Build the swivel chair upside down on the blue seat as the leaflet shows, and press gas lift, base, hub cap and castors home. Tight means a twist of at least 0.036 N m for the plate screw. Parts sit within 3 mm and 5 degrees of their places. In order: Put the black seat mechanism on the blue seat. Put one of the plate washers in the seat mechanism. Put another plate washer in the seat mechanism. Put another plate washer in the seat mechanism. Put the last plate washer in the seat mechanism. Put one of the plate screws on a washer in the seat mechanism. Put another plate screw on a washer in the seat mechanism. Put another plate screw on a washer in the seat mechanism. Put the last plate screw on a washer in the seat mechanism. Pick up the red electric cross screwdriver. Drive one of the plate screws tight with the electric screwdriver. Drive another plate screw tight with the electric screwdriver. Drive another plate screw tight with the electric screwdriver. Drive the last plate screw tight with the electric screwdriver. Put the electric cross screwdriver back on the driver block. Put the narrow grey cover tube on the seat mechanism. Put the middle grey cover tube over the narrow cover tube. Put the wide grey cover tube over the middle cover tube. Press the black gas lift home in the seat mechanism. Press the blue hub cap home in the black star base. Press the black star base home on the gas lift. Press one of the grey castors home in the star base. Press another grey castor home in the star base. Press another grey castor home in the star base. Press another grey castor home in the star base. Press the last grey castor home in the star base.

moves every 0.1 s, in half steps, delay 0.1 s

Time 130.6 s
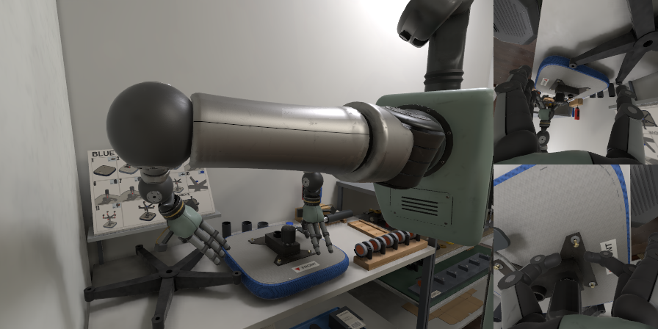C509 R557612484499600500521500402030t500471629i523602629m500519631r477601631e612506520 L465584422533584544420500560126t500576645i523426647m500426647r477426647e474500326

Rt500507501
Rt500506500
Rt500505500
Rt500504500
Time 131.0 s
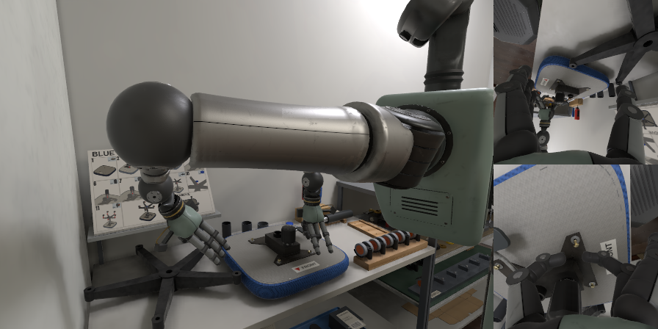C509 R557612484499600500521500402021t500477629i523602629m500516631r477601631e612506520 L465584422533584544420500560126t500576645i523426647m500426647r477426647e474500326

Rt500502500
Rt500502499i500499501m500496498r500501499
Ri500501500m500499500
R500500500m500499499
R496506501t500502500m500502501r500503498
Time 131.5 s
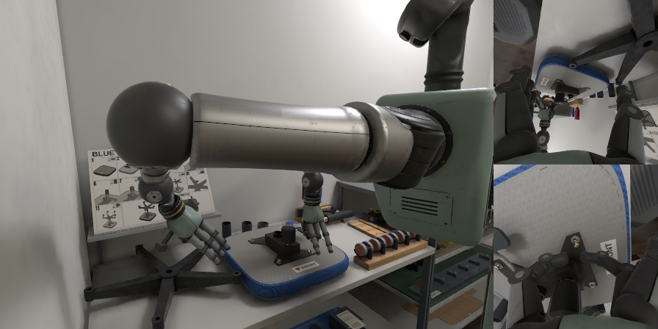C509 R557612484499600500521500402016t500480629i523602629m500514630r477601631e612506520 L465584422533584544420500560126t500576645i523426647m500426647r477426647e474500326

R491514504
R485520506498492507500r500502498
R483520506493484514500r500501499
R487516507491478521500
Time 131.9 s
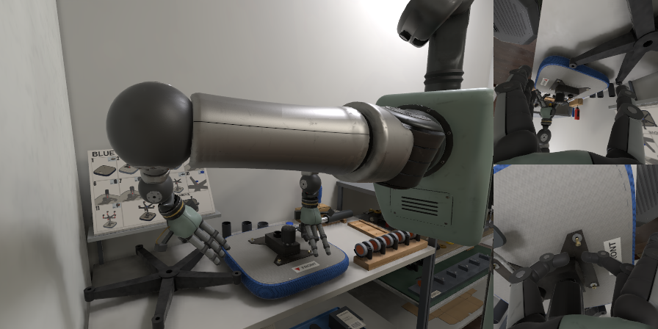C509 R555615485498600499524499403016t500482629i523603629m500516631r477602629e612508520 L465584422533584544420500560126t500576645i523426647m500426647r477426647e474500326

R489512505491474527500
R490512501492474525500
R489510499495480520500
R491506496497490513500
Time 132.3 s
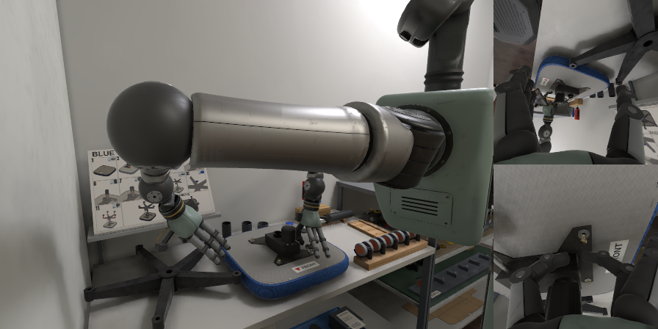C509 R551618486482598491541499409016t500482629i523603629m500516631r477603629e622512522 L465584423533584544420500560126t500576645i523426647m500426647r477426647e474500326

R496504493
R498502494
R501500498500500500500
R502498499
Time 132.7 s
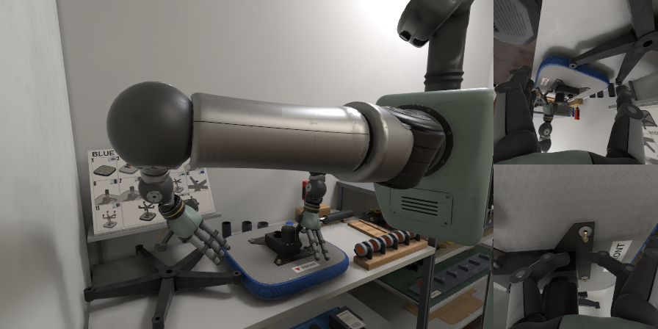C509 R549620485477597488546500411016t500482629i523603629m500516631r477603629e624514523 L465584422533584544420500560126t500576645i523426647m500426647r477426647e474500326

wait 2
R501498498
R499498498
R499498496
R498500494
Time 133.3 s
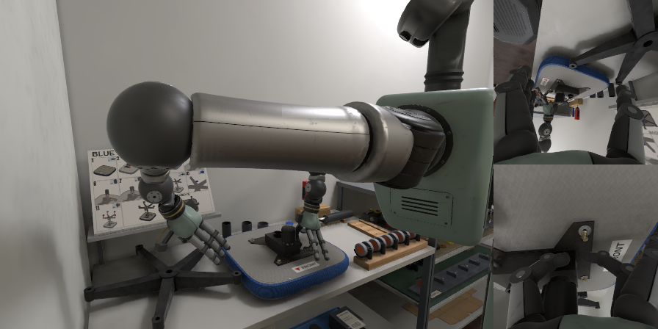C509 R549619485477597488546500411016t500482629i523603629m500516631r477603629e624514523 L465584422533584544420500560126t500576645i523426647m500426647r477426647e474500326

R498500494
R498498494
R498498494
R497498495
R497498495
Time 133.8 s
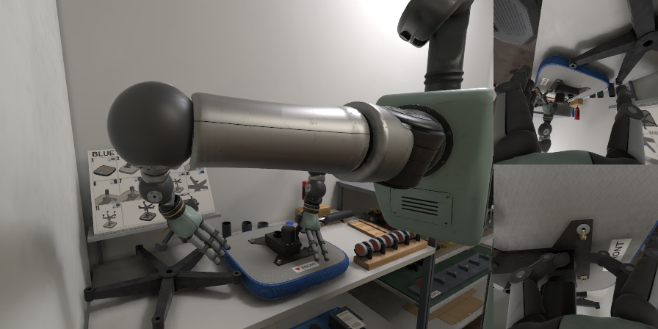C509 R549620484477597489545500411016t500482629i523603629m500516631r477603629e623514522 L465584423533584544420500560126t500576645i523426647m500426647r477426647e474500326

hold
hold
R498498494
Rt500501500
hold
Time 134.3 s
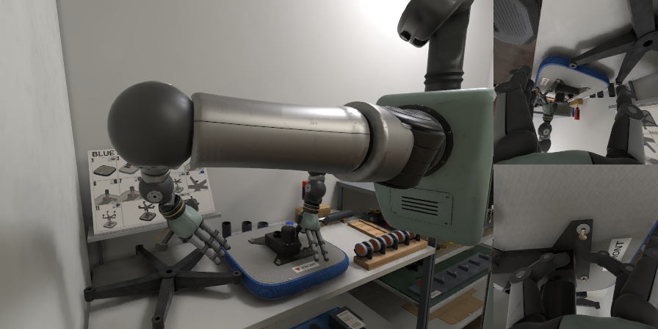C509 R549620484477597489545500411017t500482629i523603629m500516631r477603629e623514522 L465584423533584544420500560126t500576645i523426647m500426647r477426647e474500326

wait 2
Rm500499500
R501498498t500503499i500498502m500496498r500498502
R504494501t500505498i500495505m500492496r500494505
R507488504t500507497i500494505m500490495r500494505
R510470508i500493505m500493497r500494505
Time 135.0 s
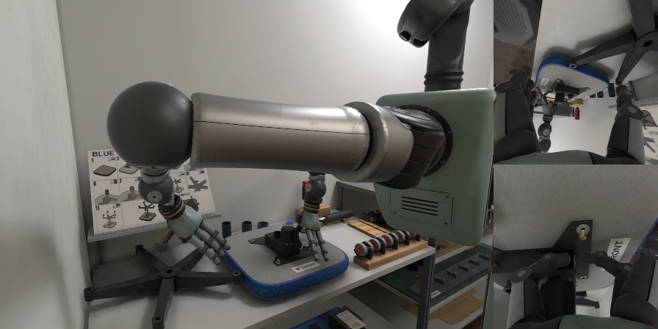C509 R549619484477597488545500411009t500485628i523600631m500511628r477599632e623514523 L465584422533584544420500560126t500576645i523426647m500426647r477426647e474500326

R510450508500498500500t500498501i500504497m500505503r500504496e514466505
R509430504502496499500e511452501
R506418498504490501500
R504430499509476502500t500498501r500503498
